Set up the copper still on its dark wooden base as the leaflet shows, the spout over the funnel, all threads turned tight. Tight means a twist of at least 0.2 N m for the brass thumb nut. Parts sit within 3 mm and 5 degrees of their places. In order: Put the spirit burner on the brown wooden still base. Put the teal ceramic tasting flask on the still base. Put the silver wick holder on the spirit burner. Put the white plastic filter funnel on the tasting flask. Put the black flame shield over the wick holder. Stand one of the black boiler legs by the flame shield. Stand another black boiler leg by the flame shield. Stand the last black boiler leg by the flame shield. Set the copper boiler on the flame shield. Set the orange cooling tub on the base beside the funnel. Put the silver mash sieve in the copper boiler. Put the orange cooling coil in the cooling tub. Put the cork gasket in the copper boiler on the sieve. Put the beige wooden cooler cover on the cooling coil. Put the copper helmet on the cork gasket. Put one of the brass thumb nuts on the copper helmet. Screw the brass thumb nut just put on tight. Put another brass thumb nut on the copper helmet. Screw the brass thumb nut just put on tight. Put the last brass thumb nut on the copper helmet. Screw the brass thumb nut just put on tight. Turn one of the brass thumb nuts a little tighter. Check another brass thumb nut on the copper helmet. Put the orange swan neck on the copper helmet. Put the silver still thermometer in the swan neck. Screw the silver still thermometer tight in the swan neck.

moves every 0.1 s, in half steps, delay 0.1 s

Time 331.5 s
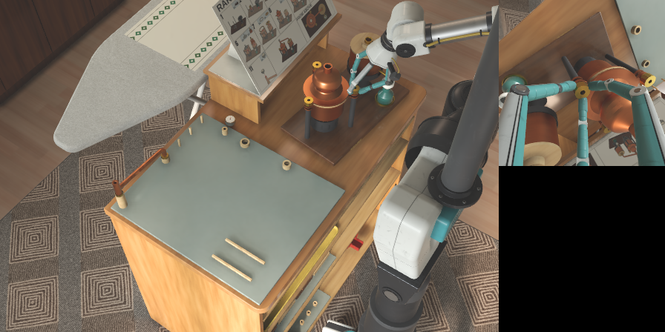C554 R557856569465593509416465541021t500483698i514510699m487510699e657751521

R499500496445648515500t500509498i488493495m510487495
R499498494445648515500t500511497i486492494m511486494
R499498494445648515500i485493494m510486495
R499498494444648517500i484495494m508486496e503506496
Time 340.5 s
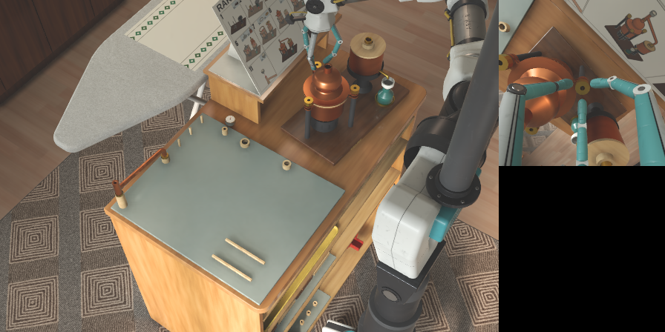C554 R532851593500600500543500590033t500477700i520511699m481512699e606748546

hold
R500506498
R500516498
R500522498500502500500
R500522498t500503500i498499500m502498500
R503516496502504500500t500505500i496498500m504497500
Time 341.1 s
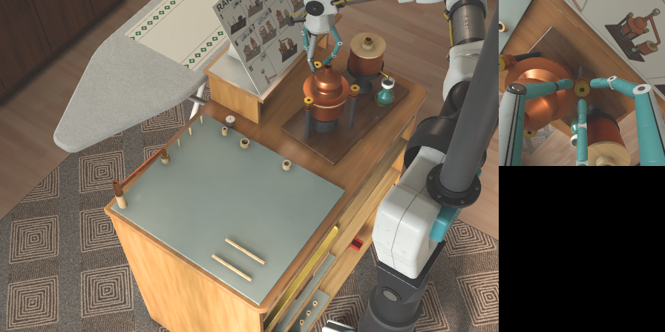C554 R532854593500600500543500590033t500477700i520511699m481512699e605749546

R501508496502504500500t500505500i496498500
R501500496t500505500i496498500m504497500
Rt500505500i496498500m504497500
Rt500504498i495497498m505497498
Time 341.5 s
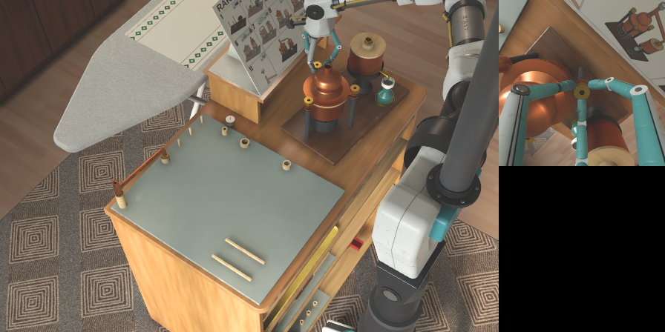C554 R532856593500600500545500589023t500483700i515509700m485509700e605749546

Rt500511495i486492494m514492494
Rt500518493i478487490m523487490
Rt500515495i482490492m519489492
R500496498500502500500t500515495i481490492m519489492
R500496498500510500500
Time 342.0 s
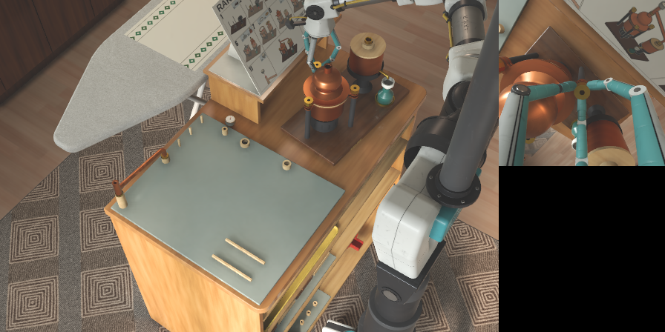C554 R532856593500600500545500589019t500484698i514508699m486508699e605749546

R500496498500520500500
R500496498500530500500t500516495i480489492m521489492
R500496498500534500500t500519494i477488490m523487490
R500496498500536500500t500521492i473487488m526484488
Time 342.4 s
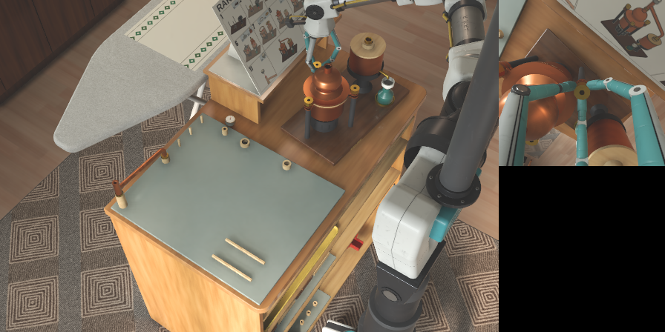C554 R532856593500600500554500584019t500484699i514507699m487509699e605749546

R500496498500534500500t500522492i472487488m526482487
R501496496500532500500m526481487
R500496498500528500500i471489488m525480487
Ri470491488
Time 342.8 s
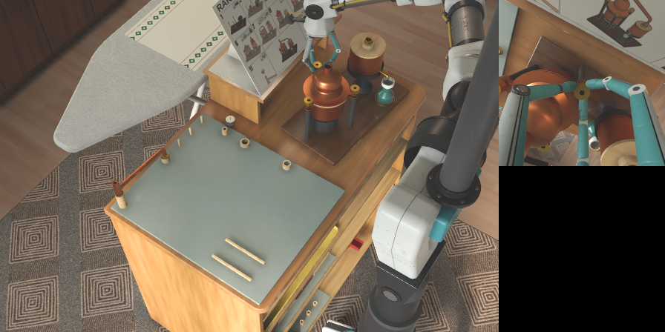C554 R532856593500600500568500573018t500485698i515504698m488510699e605750546

R500496498502512500500m524478487
Ri469493488
hold
Ri469494488m523476487
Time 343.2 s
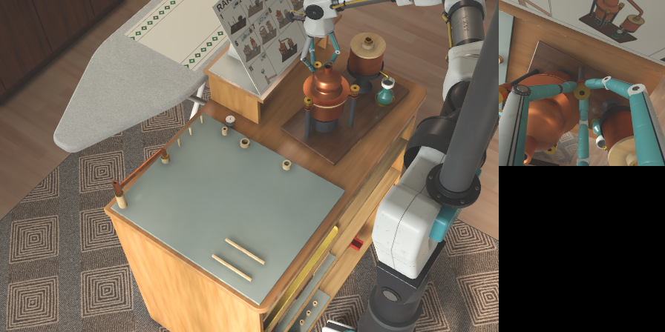C554 R532856593500600500573500568018t500485698i514504698m488511699e605750546

R503496496500500500500
R503496496500502500500i469495488m523475487
R501496496500512500500
R501496496500522500500i468496488
R501496496500522500500t500520493i468497488m522474487
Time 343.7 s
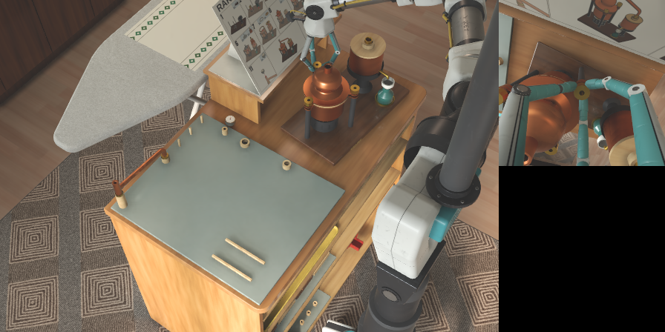C554 R532856593500600500576500565018t500485698i514504698m488510699e605750546

hold
hold
Ri467498488m522474487
hold
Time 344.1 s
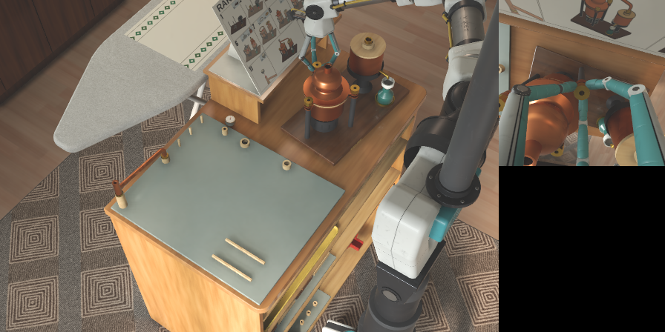C554 R532856593500600500580500561018t500485698i514505698m487510699e605750546

Ri467498487m522473486
R503496496500502500500
R503496496500512500500e498496500
R503496496500522500500
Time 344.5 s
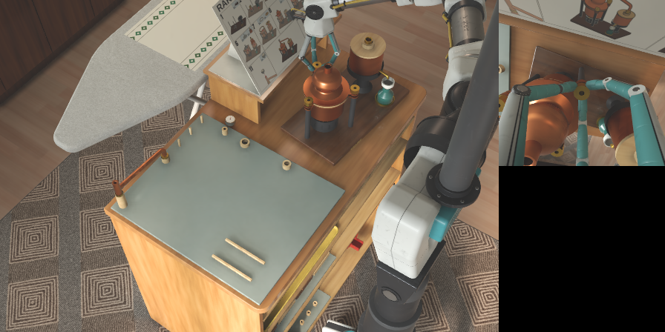C554 R532856593500600500580500560018t500485698i514506698m487509699e605750546

R503496496500522500500i467499488m522473486
hold
hold
hold
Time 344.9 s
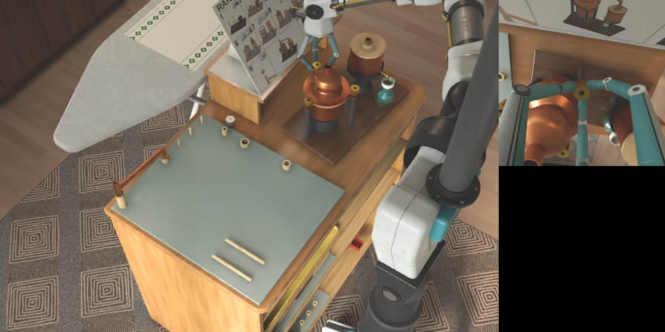C554 R532856593500600500585500553018t500485698i514506698m487509699e605749547

Ri467500488m521472486
hold
R501496494500504500500
R501496494500510500500
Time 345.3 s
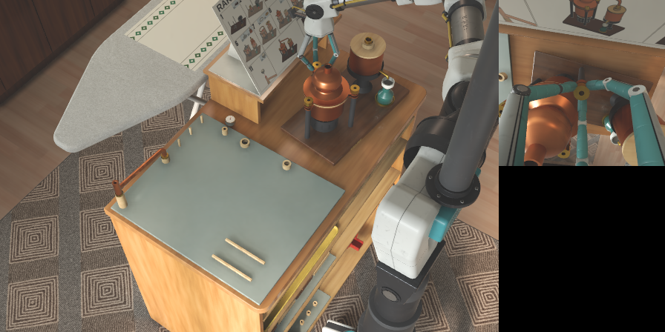C554 R532856593500600500585500552018t500485698i513506698m486509699e605749546

R503496494500516500500
Ri467501488m522471486
R503496494500510500500
hold
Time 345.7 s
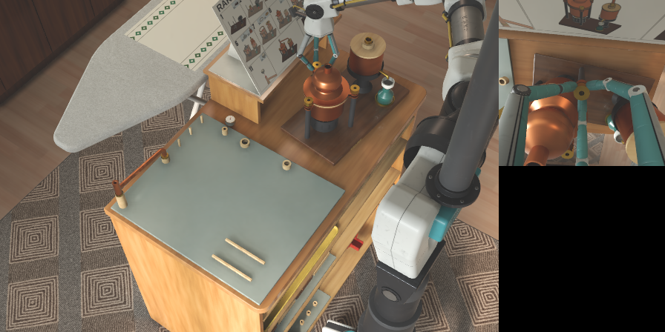C554 R532856593500600500588500547018t500485698i513506698m486509699e605749546

hold
hold
R501496494500498500500t500515495i478494492m520483490
R501496494500490500500t500505499i491500498m506492498
R501496494500470500500t500499500i500501500m499500500
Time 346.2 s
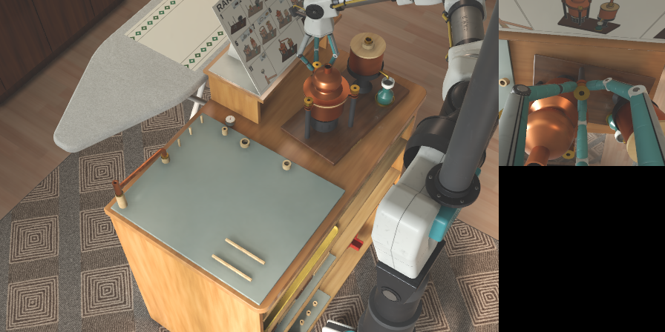C554 R532856593500600500588500547019t500485698i514506698m487510699e605749546

R501496496502448500500t500499500i500501500m498500500
R503496496502434500500t500498500i501501500m498500500e493500503
R503496496500428500500t500498500i501501500m498500500
R503496496500428500500t500497500i502502500m498501500
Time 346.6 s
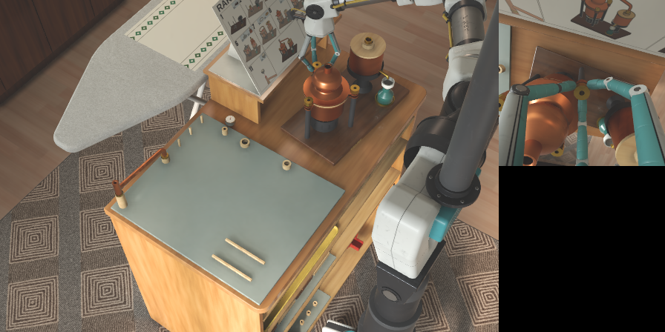C554 R532856593500600500573500568024t500482699i516508699m484510699e606749546

R501496496500432500500i498500500m502498500
R499496496500452500500t500498501i496499500m504497500
Rt500498501
Rt500500501i499499499m501499499
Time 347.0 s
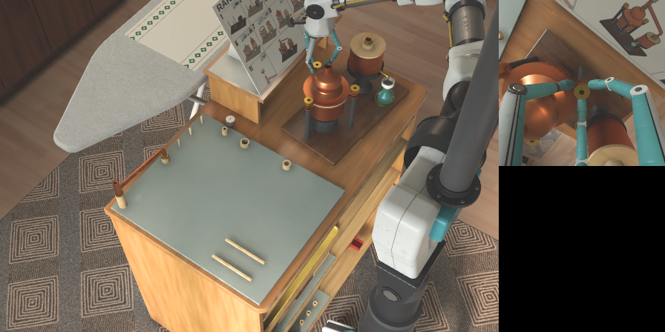C554 R532856593500600500547500588025t500479699i515509700m485509700e606749546

R501498496500498500500t500509497i489493495m512494495
Rt500518493i478487490m522487490
Rt500521492i471483487m529484487
hold
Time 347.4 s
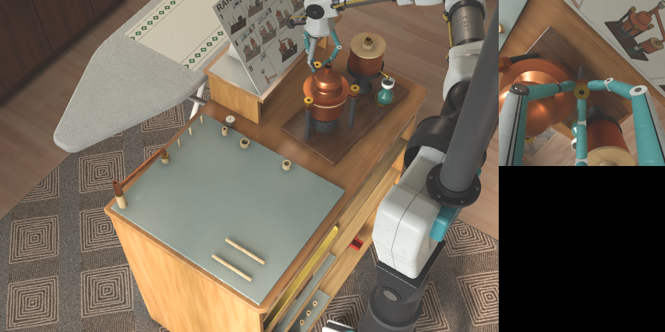C554 R532856593500600500545500589019t500484697i513508698m487508698e606749546

hold
R499494496500510500500
R499494496500520500500
R499494496500530500500
R499494496502534500500
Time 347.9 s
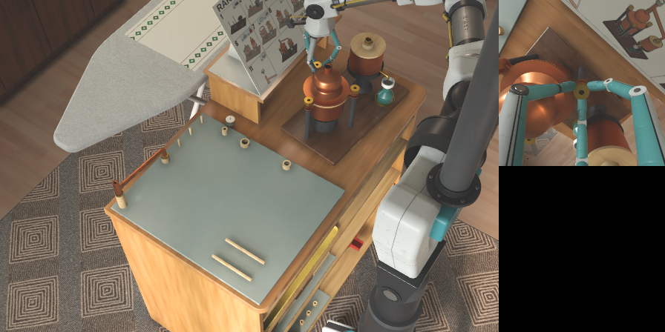C554 R532856593500600500550500587019t500484697i513508698m487508698e605749546

R499494496502536500500m525482488
R499494496502534500500
R499494496500532502500i470487487m523481488
R496494497500528502500e491496503
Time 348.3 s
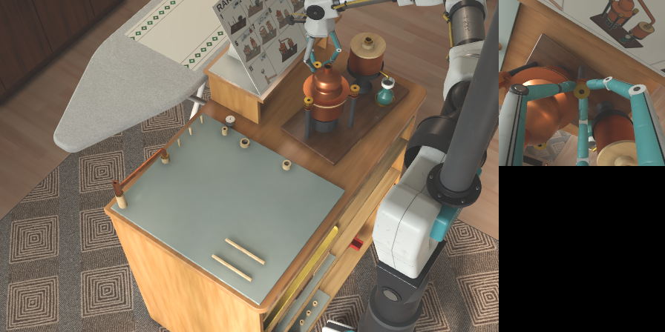C554 R532856593500600500565500576019t500484697i515505699m490510698e606750546

R496494497500520502500i468489487m521479488
R496494497500512500500i468490487m520478488
hold
Ri467492487m519476488
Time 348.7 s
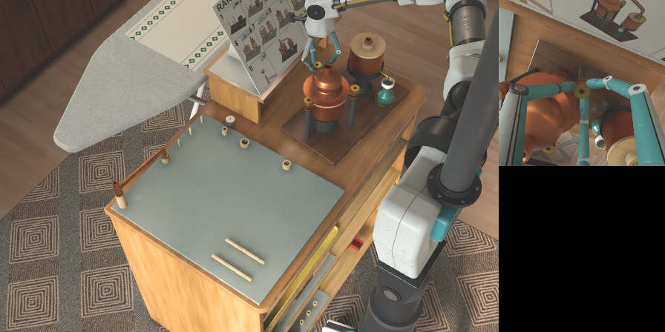C554 R532856593500600500572500569019t500484697i516505699m490511698e605749546

hold
Rt500517494i466493487m519475488
hold
R496494497500508500500i466493486m518474488
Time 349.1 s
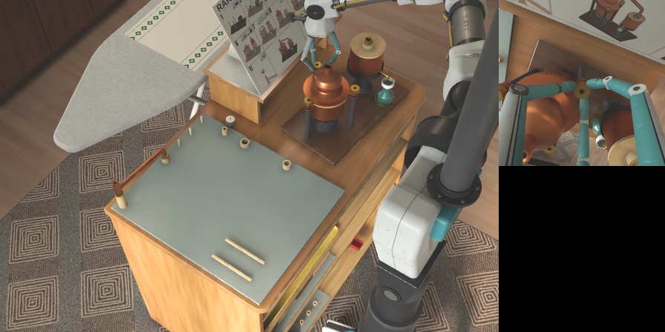C554 R532856593500600500572500569019t500484697i515506699m490510698e605749546

R496494497500512500500
R496494497500512500500t501517494i466493486m518473488
hold
Rt501517494i465494486m518472487
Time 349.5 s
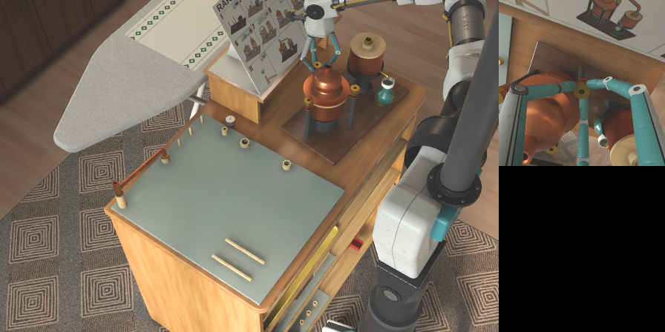C554 R532856593500600500575500566019t500483697i515506698m489510698e605749547

hold
hold
Rt500509497i483496494m511488495
Rt500500501i500499500m501501500
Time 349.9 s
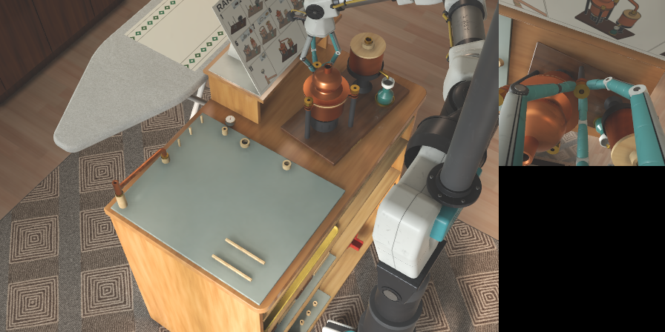C554 R532856593500600500576500565019t500484697i515507699m486503698e605749547

Rt500498500i501500500m501505500
R500496498t500497500i501500500m501505500
Rt500497500i501500500m502505500
Rt500498500
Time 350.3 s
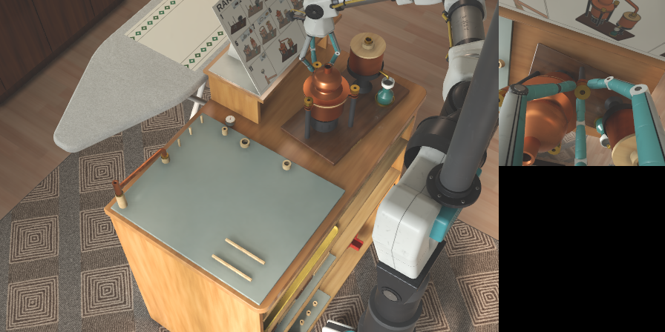C554 R532856593500600500576500565024t500481697i517507699m484508699e605749547

R501488496t500501500
R501472496m502502499
R499446496m502501499
R497420493m502500499
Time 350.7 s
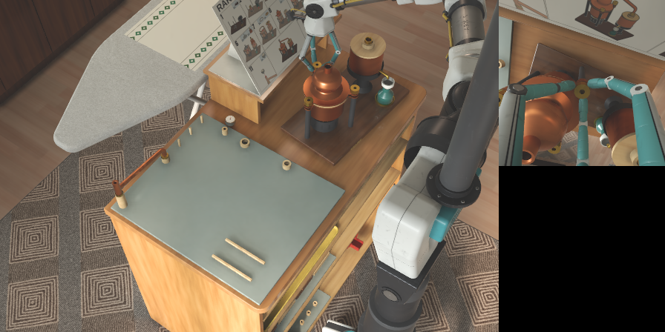C554 R532854593500600500576500565025t500482698i517507699m486512699e606748546

R481406481500494500500t500499501i502502500m498500500
R455406464500486500500t500497501i502503500m495500501
R431416442500476500500t500497501i502503500e473472504
R417428425500468500500t500497501m496500501
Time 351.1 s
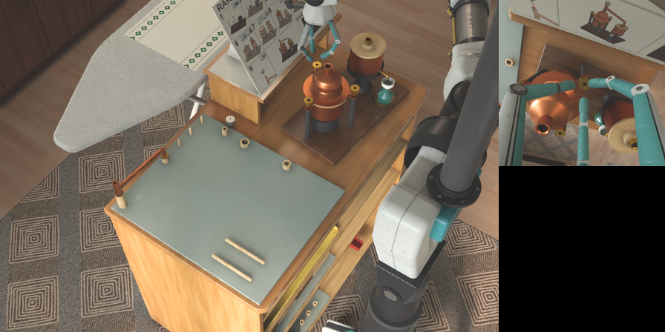C554 R528840590499600500574500568029t500480698i519510699m483512699e606744546

R428452407500464500500
R460482390500460500500i500501500
R493512381500460500500
R524538380500462500500t500499500
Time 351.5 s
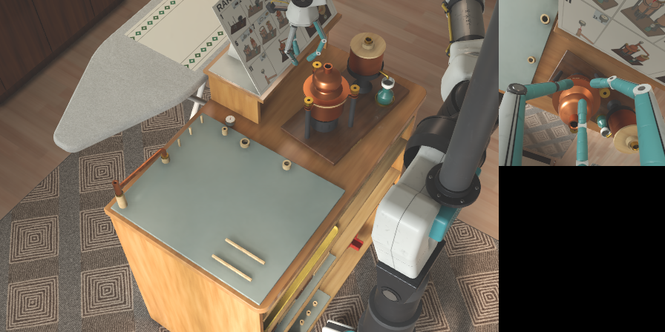C554 R518834576500600500559500581032t500478699i520511699m481512699e605743546

R536558396500470500500
R533574422500478500500e532524493
R522576451498486500500e512518498
R511566473
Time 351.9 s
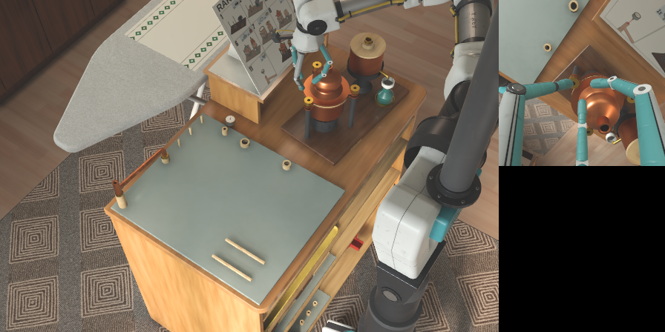C554 R523843561500600501546499589033t500477699i520511699m481512699e610746546

R504548487
hold
hold
hold
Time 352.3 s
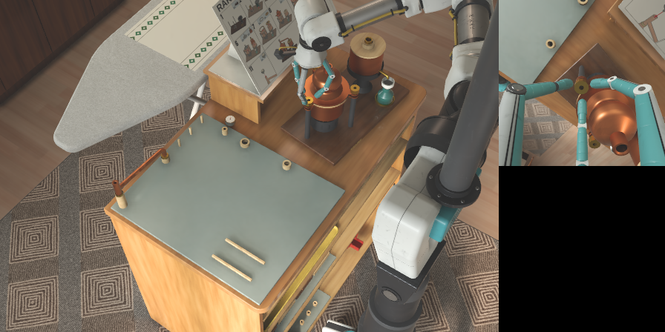C554 R524851559500600500543500590033t500477699i520511699m481512699e609747546

hold
R501498496
hold
R501502496
R501512496
R501520496
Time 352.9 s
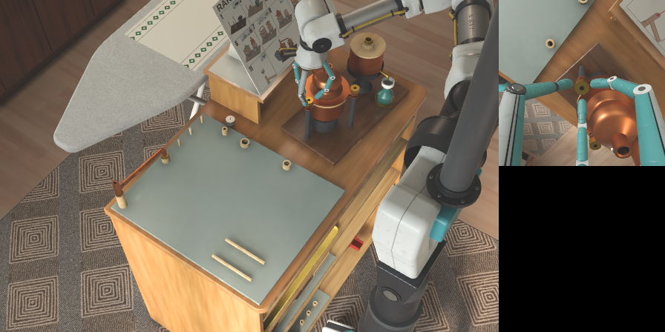C554 R524852559500600500544500590033t500477699i520511699m481512699e609748546

R501524496
R501518496t500504500i496498500m504497500
R501510496502504500500
R500504498t500504500m504497500
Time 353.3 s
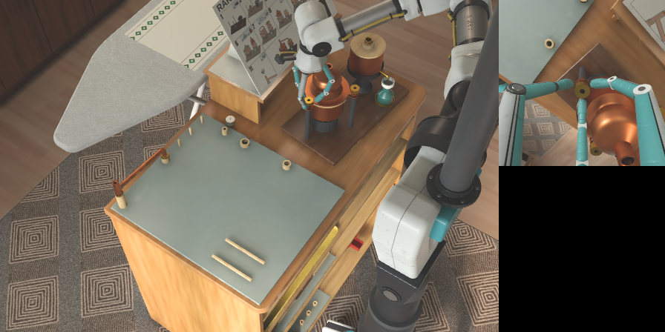C554 R524855559500600500544500590028t500479699i518510699m483511699e608749546

Rt500504500i496498500m504497500
Rt500504500i496498500m500499500
Rt500501500i499500500m501499500
Rt500508497i489494496m512493495
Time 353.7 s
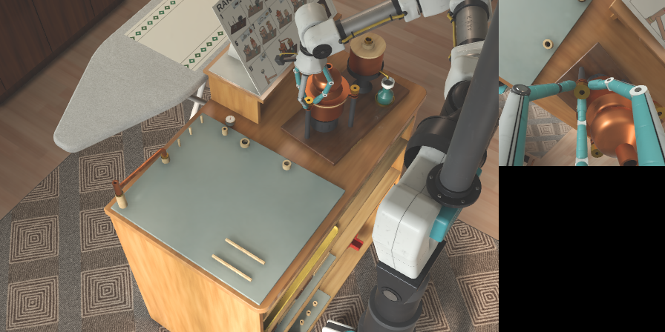C554 R524856559500600500545500589020t500484699i514509699m486509699e608749546

R501498496t500515494i481489492m522488491
Rt500515494i480488491m522487491
R501496496500506500500t500514495i481488492m520488492
R501496496500514500500
R501496496500524500500
R501496496500532500500m519487492
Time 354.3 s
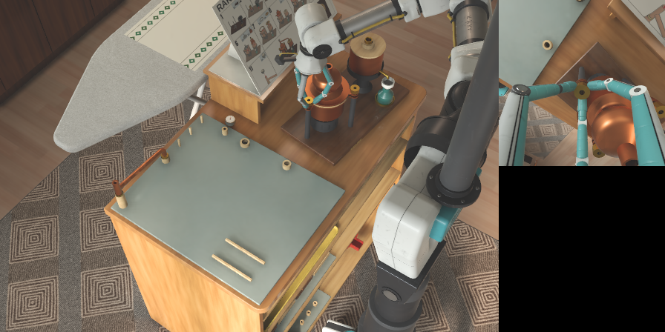C554 R524856559500600500550500587019t500484698i514508699m487509699e609749546

R501496496500536500500
R499496496500536500500
R498496498500532502500t500516494i476490490m519483490
R498496498500530502500t500519493i472489488m521480489
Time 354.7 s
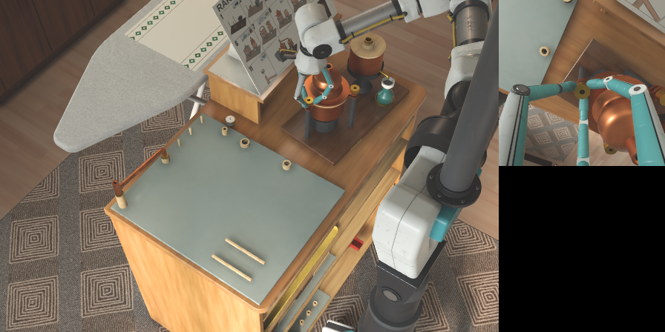C554 R524856559500600500565500576019t500484698i516506699m489511699e609749546

R498496498500524500500t500521492i469488487m523478487
Ri469489487m522477488
Ri468490487m520476488
Ri468491487m519475488
